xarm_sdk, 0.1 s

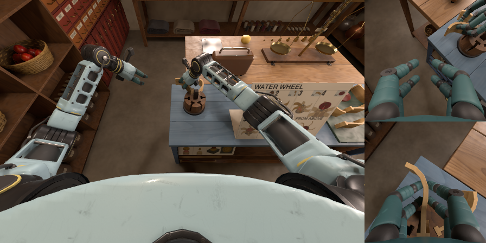R 645 -18 104, 36 28 -89, 58 -81 -2, 3, tips 19 -10 130, 19 10 131, -19 9 130, -19 -10 131. L 602 210 189, 44 -37 -82, -64 -76 0, 23, tips 19 20 131, 19 -19 131, -19 -20 131, -19 20 131. Base. Camera 119 1 633, 46 0 -89, 0 -100 0
right.set_servo_cartesian([644.7, -18.2, 103.7, -179.0, -27.3, 35.3])
right.set_gripper_position(24)
right.move_thumb(18.5, -9.7, 130.3)
right.move_index(18.6, 9.7, 130.7)
right.move_middle(-18.6, 9.0, 130.4)
right.move_ring(-18.6, -9.7, 130.7)
left.set_servo_cartesian([602.0, 209.8, 188.8, 179.9, -34.8, -40.1])
left.set_gripper_position(175)
left.move_thumb(18.7, 19.8, 131.0)
left.move_index(18.6, -19.4, 131.2)
left.move_middle(-18.6, -19.6, 131.1)
left.move_ring(-18.6, 19.6, 130.8)
base.move(0.0, 0.0, 0.0)

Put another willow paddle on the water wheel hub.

right.set_servo_cartesian([644.0, -18.4, 92.8, -179.0, -27.3, 35.3])
right.set_gripper_position(0)
right.move_thumb(18.7, 9.2, 120.5)
right.move_index(17.6, -25.1, 105.4)
right.move_middle(-19.6, -22.1, 110.4)
right.move_ring(-19.6, 25.3, 104.8)
left.set_servo_cartesian([602.0, 209.7, 188.8, 179.9, -34.8, -40.1])
left.move_thumb(18.8, 20.5, 130.7)
left.move_index(18.6, -19.3, 131.2)
left.move_middle(-18.6, -19.4, 131.1)
left.move_ring(-18.6, 19.6, 130.7)
base.move(0.0, 0.1, 0.0)
